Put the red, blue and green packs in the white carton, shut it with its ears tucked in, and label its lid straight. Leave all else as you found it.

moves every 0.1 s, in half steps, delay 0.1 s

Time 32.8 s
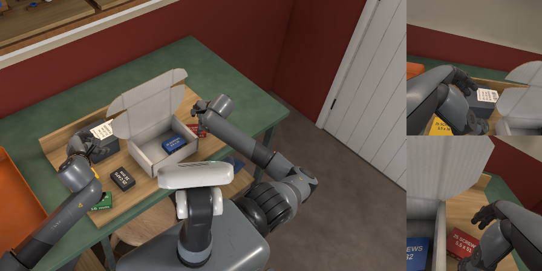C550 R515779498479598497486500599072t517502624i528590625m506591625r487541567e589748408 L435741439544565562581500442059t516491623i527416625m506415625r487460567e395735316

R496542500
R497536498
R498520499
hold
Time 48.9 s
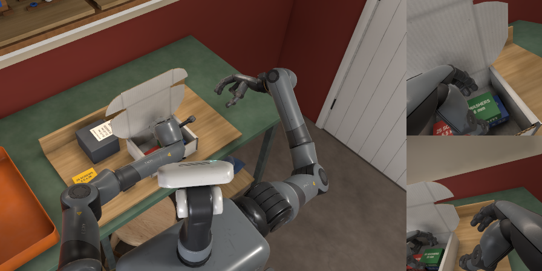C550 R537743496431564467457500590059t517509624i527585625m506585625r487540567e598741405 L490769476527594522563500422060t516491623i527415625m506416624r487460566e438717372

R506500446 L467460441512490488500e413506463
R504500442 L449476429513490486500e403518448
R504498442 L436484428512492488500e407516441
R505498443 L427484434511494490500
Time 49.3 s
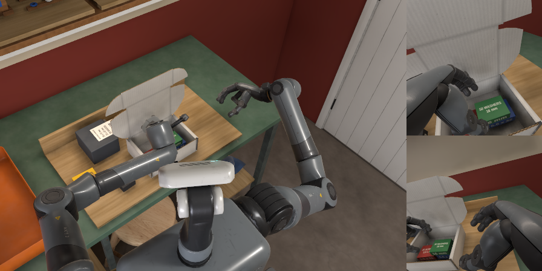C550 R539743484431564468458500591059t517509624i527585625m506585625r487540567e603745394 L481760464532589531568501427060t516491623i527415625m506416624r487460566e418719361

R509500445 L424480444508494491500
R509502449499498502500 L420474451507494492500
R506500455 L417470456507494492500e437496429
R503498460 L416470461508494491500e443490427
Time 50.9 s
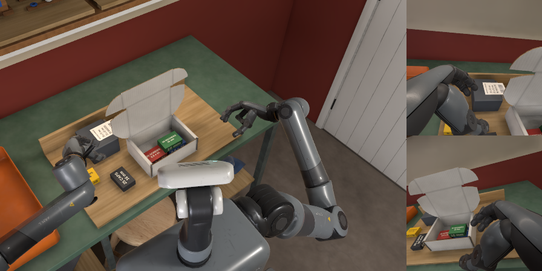C550 R541743464430564467457500590059t517509624i527585625m506585625r487540567e607749379 L433743434542574552578500437060t516491623i527415625m506416624r487460566e388716314

B499500506
B496500517
B493500530
R498498496 L499498495 B490500542
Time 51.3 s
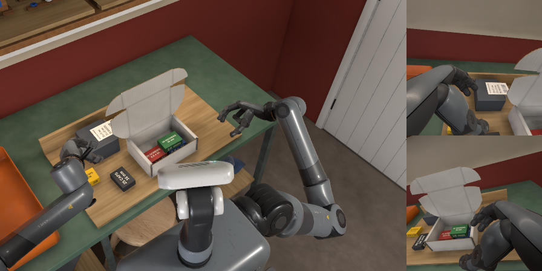C550 R536743465432564464453500588059t517509624i527585625m506585625r487540567e605749381 L429744429539574554581500441060t516491623i527415625m506416624r487460566e389716307

L497498494 B488499552
B486499560
R498500499 B485499566
L500500500 B484499570
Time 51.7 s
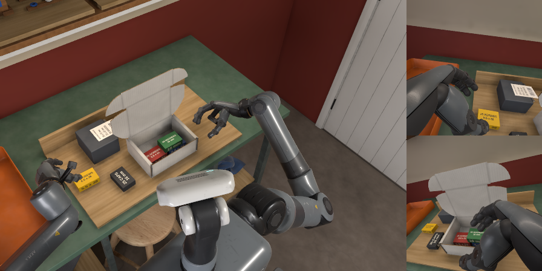C550 R513743461439564452438500579059t517509624i527585625m506585625r487540567e596749391 L414743407529574560590500456060t516491623i527415625m506416624r487460566e397716280

R500498500 B483499574
R500498500 L499500497 B482499576
B482499577
B483499575
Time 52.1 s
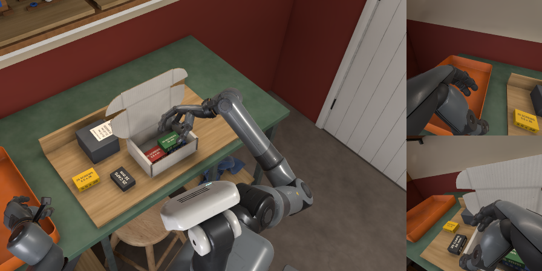C550 R485743450452564440422500562059t517509624i527585625m506585625r487540567e581749402 L401743375515574565598500478060t516491623i527415625m506416624r487460566e414716247

R500500500 B484499570
B485499563
L501500503 B486499556
R502500501 B489499547
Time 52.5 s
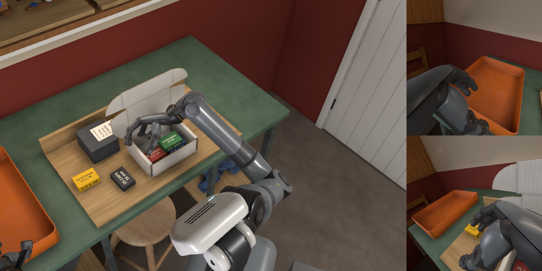C550 R463743436465564431411500545059t517509624i527585625m506585625r487540567e567749408 L396743346501574567600500498060t516491623i527415625m506416624r487460566e434716223

B491499536
R501500503 B494499525
L500500504 B497500513
R502502504 B497500504
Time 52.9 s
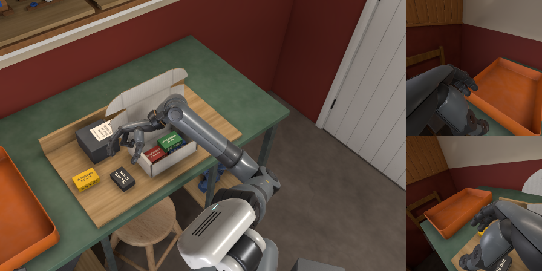C550 R455742429471564429407500538059t517509624i527585625m506585625r487540567e561749410 L396743333495574567600500506060t516491623i527415625m506416624r487460566e444716214

B489500499
L502500501 B476500499
B463500499
B453500499
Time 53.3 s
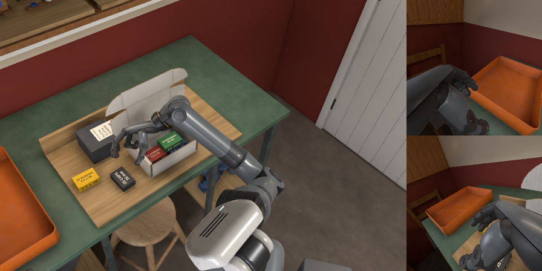C550 R464743428471564428407501538059t517509624i527585625m506585625r487540567e571749408 L404744332496574567600500506060t516491623i527415625m506416624r487460566e453716213

B445500499
B441500500
B440500500
B441500500
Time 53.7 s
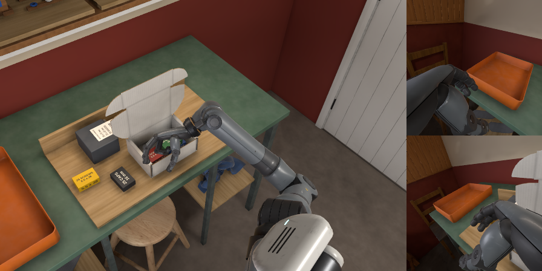C550 R490743422471564429407500538059t517509624i527585625m506585625r487540567e596749402 L430743326496574567600500506060t516491623i527415625m506416624r487460566e478716207

B446500500
B454500500
B464500500
B476500500
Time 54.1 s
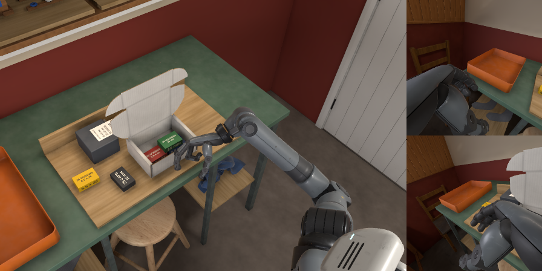C550 R511742417471564429407500538059t517509624i527585625m506585625r487540567e616749398 L452743321495574567600501506060t516491623i527415625m506416624r487460566e498716203

B489500500
B498500496
B501500486
B500500472
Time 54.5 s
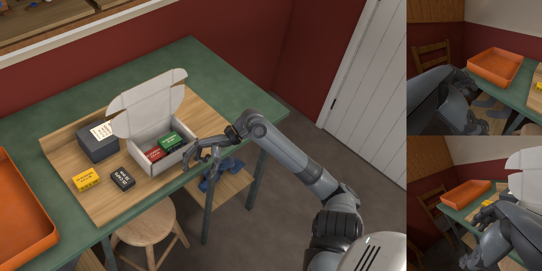C550 R515743418470564429408500539059t517509624i527585625m506585625r487540567e621749397 L453744323497574567600500505060t516491623i527415625m506416624r487460566e500716204

R506498501 L503498502 B500500459
R508498502500500500500 L507496504 B500500448
R503500502 B500500440
B500500434
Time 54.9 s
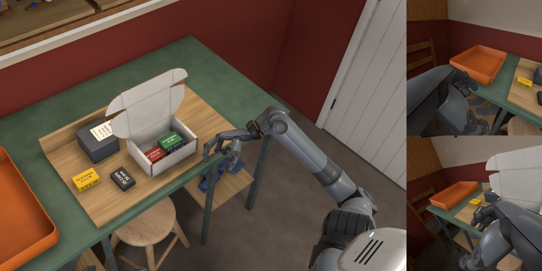C550 R536743428460564434415500553059t517509624i527585625m506585625r487540567e636749392 L461743344507574567599500490060t516491623i527415625m506416624r487460566e488717219

R500500500 B500500429
L502500501 B500500425
B500500424
B500500426
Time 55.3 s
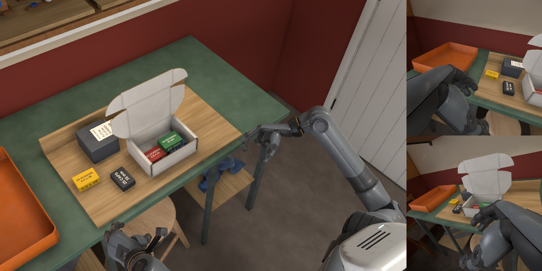C550 R568743438446564445429500570059t517509624i527585625m506585625r487540567e658749379 L476743373522574564595500468060t516491623i527415625m506416624r487460566e474717245

B500500430
B500500435
B500500443
L499498497 B500500453
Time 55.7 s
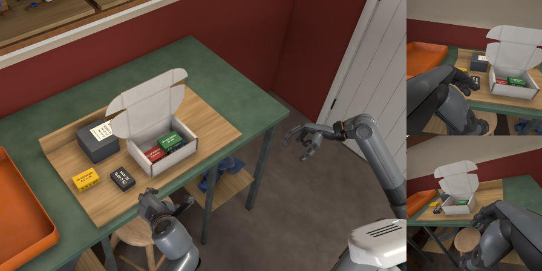C550 R598743440436564457444500583059t517509624i527585625m506585625r487540567e674749365 L495743395534574558586500449060t516491623i527415625m506416624r487460566e467717270

B500500464
L497500498 B500500476
R496500500 B500500488
R494500499 L495500497 B504500497
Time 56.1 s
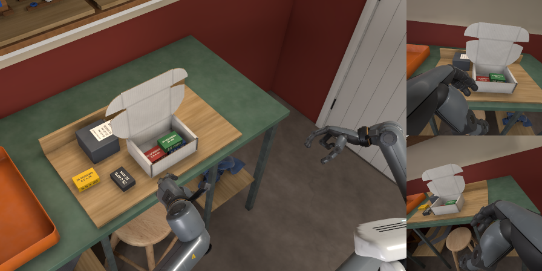C550 R610743439433564462451500587059t517509624i527585625m506585625r487540567e680749358 L504743402538574555582500443060t516491623i527415625m506416624r487460566e466717280

B515500501
B529500501
R495504509 L495506509 B542500501
L494508510 B551500501
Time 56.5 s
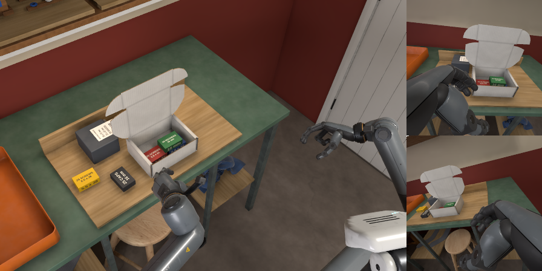C550 R603742448433564463452500587059t517509624i527585625m506585625r487540567e673749367 L497743410538574555582501443060t516491623i527415625m506416624r487460566e459717288

B557500501
B558500500
B554500500
B546500500
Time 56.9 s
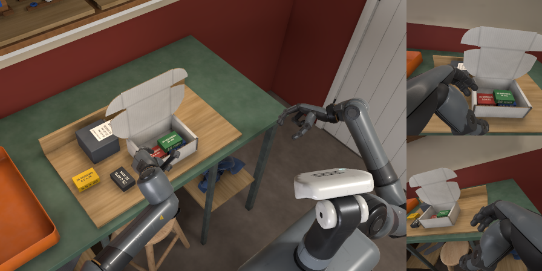C550 R586743468433564462451501587059t517509624i527585625m506585625r487540567e657749387 L480744431539574555582500443060t516491623i527415625m506416624r487460566e443717308

B535500500
B522500500
B509500500
hold
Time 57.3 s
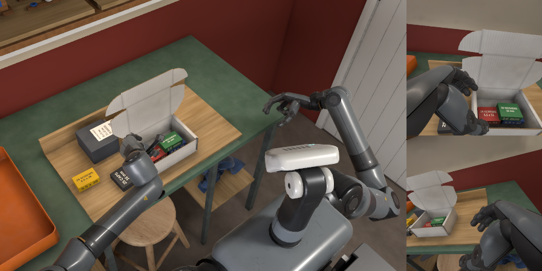C550 R579743477433564462451501587059t517509624i527585625m506585625r487540567e650749395 L473744440539574555582500443060t516491623i527415625m506416624r487460566e436716316

hold
hold
hold
hold
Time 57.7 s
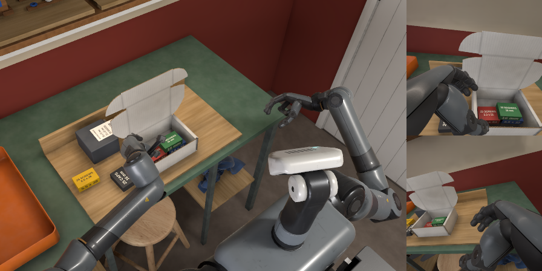C550 R580743476433564462451500587059t517509624i527585625m506585625r487540567e651749395 L474743439538574555582500443060t516491623i527415625m506416624r487460566e437716316

hold
hold
hold
Lt500503501i500497501m500506499
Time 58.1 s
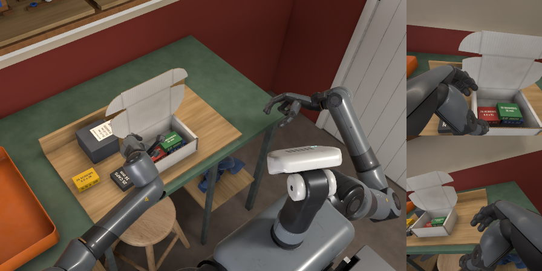C550 R580743476433564462451500587059t517509624i527585625m506585625r487540567e651749395 L474743439538574555582500443060t516491623i527415625m506416624r487460566e437717316

Lt500509501i501490501m500524488
Lt501516500i502484500m500536470
Lt501518498i502484498m500532456
Lm500517465
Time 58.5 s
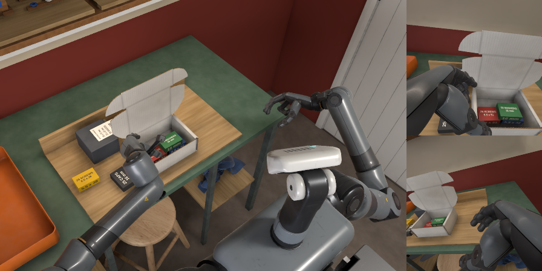C550 R580743476433564462451500587059t517509624i527585625m506585625r487540567e651749395 L474743439538574555582500443065t517507624i529399625m506451595r487460566e437717316

Lm500505481
Lm500501493
hold
hold
Rt500499500i500501500m500499500
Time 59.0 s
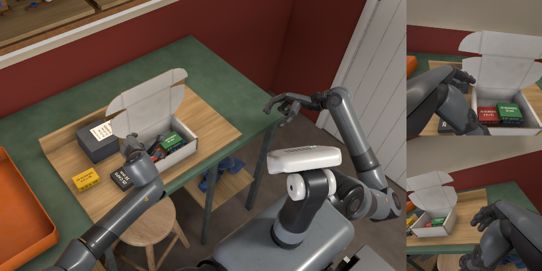C550 R580743476433564462451500587059t517509624i527585625m506585625r487540567e651749395 L474743439538574555582500443070t517513622i529395624m506456575r487460566e437717316

Rt500494501i501507501m500485494
Rt500486500i501514500m500468479
Rt500482498i502517499m500464462
Rt500484497i501513498m500476460
Rt500490498m500490472
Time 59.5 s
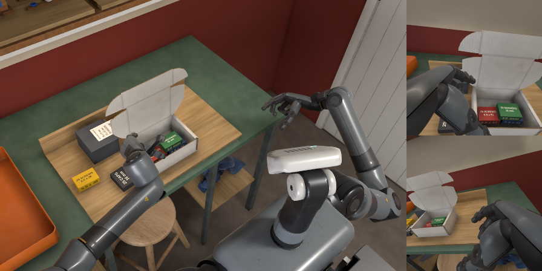C550 R580743476433564462451500587064t517494623i529601625m506549596r487540567e651749395 L474743439538574555582500443070t517513622i529395624m506456575r487460566e437717316

Rm500499489
Ri500501500m500499495
hold
hold
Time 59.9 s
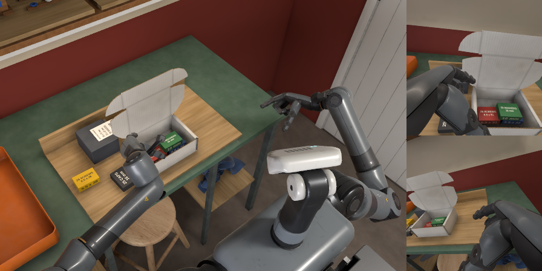C550 R580743476433564462451500587072t517487622i529606624m506544576r487540567e651749395 L474743439538574555582500443070t517513622i529395624m506456575r487460566e437717316

R479502513t500505501i499490501 L484504504502498497500t500489501i500505501
R457504526t500510502i499489501 L463508511503496495500t500484502i499510501
R436504539498504499500t500511502i499489501 L446514517504492493500t500484501i499511501
R421508544498506499500t500513501i499490500 L436516523505492491500t500487500i499512500
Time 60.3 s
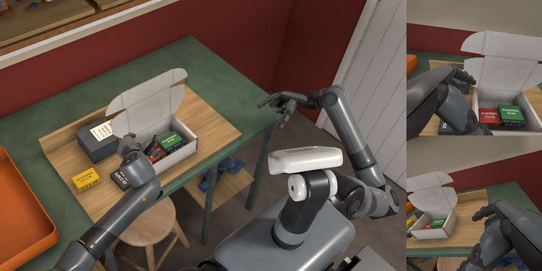C550 R574743480433564462451501587059t517494623i528595625m506544575r487540567e648748401 L469744440539572557583499444055t517501624i528403625m506456575r487460566e437718315

R415510546498508499500t500512500i499488500 L432516525505492491500t500488500i499511500
R414510545498508499500t500510500i499489500 L433514523507492492500t500488500i499511500e502506501
R415510543498508499500t500510500i499489500 L433516523506494494500t500488500i499511500e501502503
R415512546500508500500t500510500i499488500 L431516522504494493500t500490500i499511500e500500507
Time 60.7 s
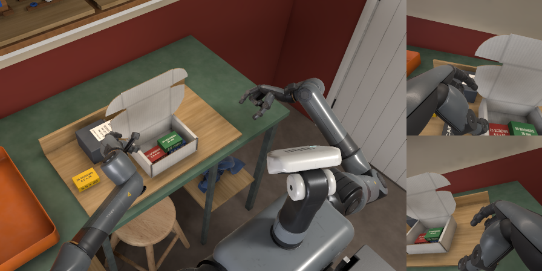C550 R555745490432563464456503590039t517507624i527582625m506544575r487540567e641747414 L454748446540567562586496449033t517486624i527417625m506456575r487460566e437719315

R416514548500508500500t500509500i499490500 L433516523504494493500i499512500
R417516551497508501500t500508500 L437516525503496495500t500501500i500503500
R419514552497508501500t500507500i500497500 L447514527502496497500i500502500
R419514555500508500500t500499499i500496499 L459512527504494498500t500498500i500502500
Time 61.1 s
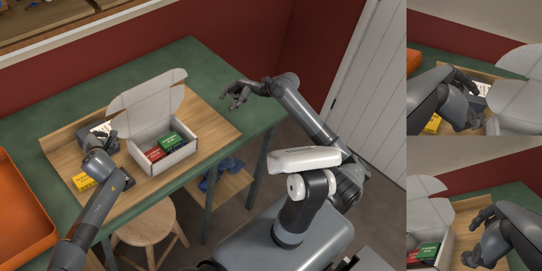C550 R536748501430563466460505591023t517518624i526571625m506544575r487540567e629746426 L439751452541564565587493452022t517480624i526427625m506456575r487460566e438720318

R423514557500508500500t500504499i499492498m500500498r500500498 L481508524t500495499i499508499m500500499
R425514558498508499500t500503500i500501500m500501500r500500501 L500504521t500498500i500502500m500499500
R426512552498508499500t500506500i500498500m500500499r500500499 L505500512500500500500t500497499i500503499m500499500
R431510543500510500500t500501500i501504501m500500501r500500501 L502500504t499500500i500498500m500500501
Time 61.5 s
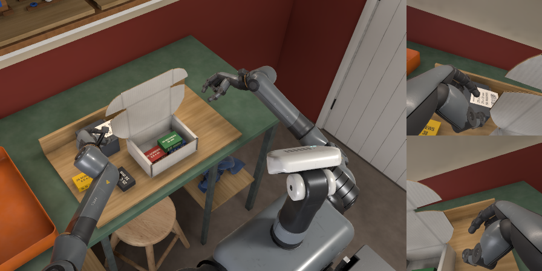C550 R519751513429563468464507593017t517522623i525567624m506544574r487540566e612744436 L436753457540563567588492454017t517478623i525431625m506456574r487460566e439722323

R445508523500508500500
R459504504498506499500t500499500 Lt500501501
R479500497
R494498499 L503498499
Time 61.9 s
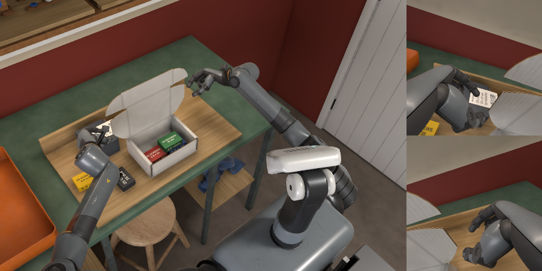C550 R508753517428563470469509595018t517522623i526570625m506544575r487540567e604743438 L436753457541563567588492454018t517477624i526430625m506456575r487460566e439722323

R500500500
hold
hold
L500500500e507522500
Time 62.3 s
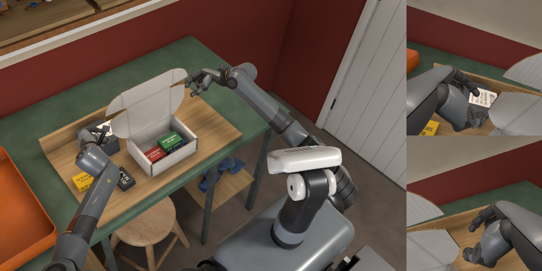C550 R507753517428563471469508595018t517522623i526570625m506544575r487540567e604743438 L436753457541563567588492454018t517478624i526430625m506456575r487460566e439722323

Le518550501
Le526564503
Le531566506
Le535566511
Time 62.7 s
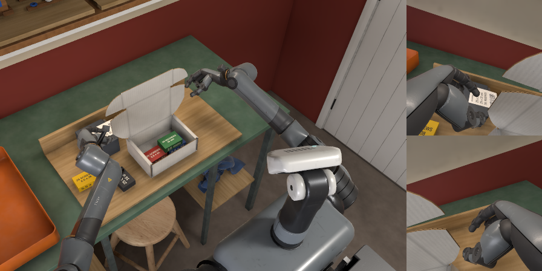C550 R507753517428563471469508595018t517522623i526570625m506544575r487540567e604743438 L436753457541563566588492453018t517478624i526430625m506456575r487460566e444734323

Le540564514
L502500501e546560520
Le551558523
Le550550525
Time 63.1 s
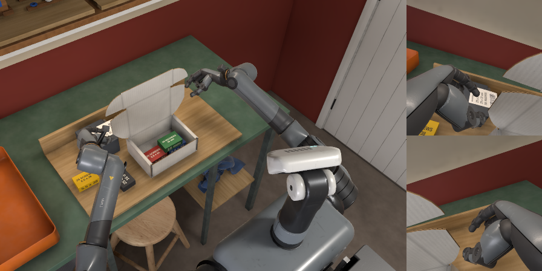C550 R507753517428563471469508595018t517522623i526570625m506544575r487540567e604743438 L436753457541563567588492453018t517478624i526430625m506456575r487460566e454748327

L500502500
hold
hold
hold
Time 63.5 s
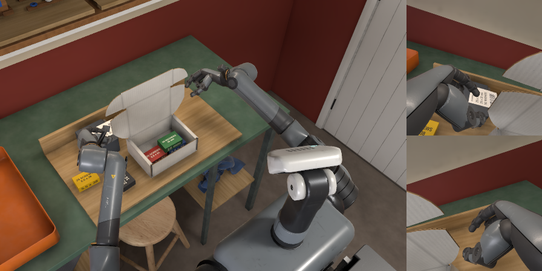C550 R507753517428563471469508595018t517522623i526570625m506544575r487540567e604743438 L436753457540563567588492454018t517478624i526430625m506456575r487460566e457751329

hold
R490502489t500505500i500496500 L511498513500502500500t500494499i500504500
R477504480499502502500i500495500 L520498525498504499500
R470504476t500505500i500495500 L523500527498504499500t500494500i500504500
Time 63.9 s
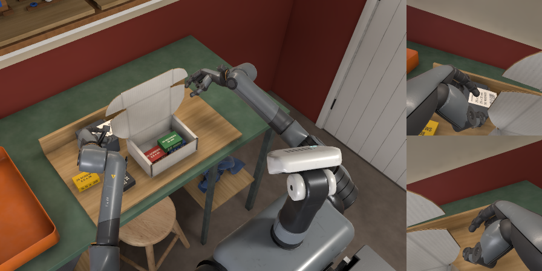C550 R506753516428563471469508595015t517525623i525568625m506544575r487540567e604744437 L437753459541563566588492453015t517475624i525432625m506456575r487460566e458750332

R470502476t500504500i500495500 L524500526i500504500
R475500476t500503500i500495500 L525498521t500497500i500504500
R479500481t500503500i500495500 L521496515t500496500i500504500
R488500488t500504500i500495500 L514500508t500495500i500505500
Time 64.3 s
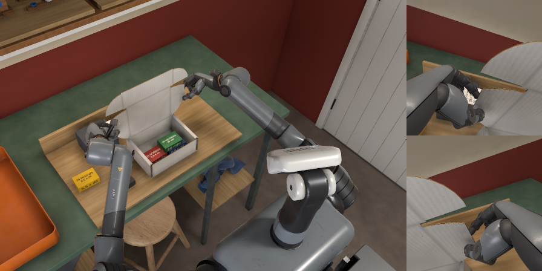C550 R500754511427562471470508595007t517529623i525562625m506544575r487540567e602746436 L443753464542563565587492452007t517470624i525437625m506456575r487460566e460750336

Rt500504500i500495500 Li500505500
R500500500t500504500i500494500 Lt500496500i500505500
Rt500504500i500494500 Lt500495500i500505500
Rt500504500i500494500 Li500505500
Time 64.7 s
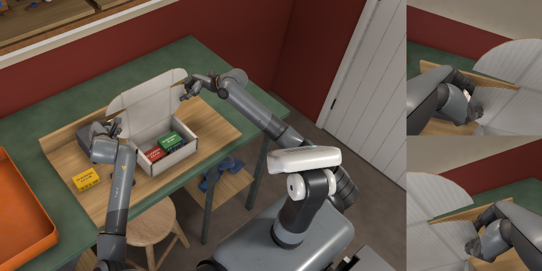C550 R499754510427562471470508595000t517534623i524556625m506544575r487540567e602746436 L444753465542563565587492452000t517466624i524442625m506456575r487460566e460750336

R501500498500502500500t500504500 L501500498500498500500t500495500i500505500
R504500493501514498500t500504500i500498499 L506500494500486500500t500499500
R506500485504528498500t500501500i500497499 L511500490499474502500t500495498i500504498m500500499r500500499
R508500482504532498500t500505498i499493497m500500499r500500499 L516500488498468503500t501492497i500507496m500500497r500500497
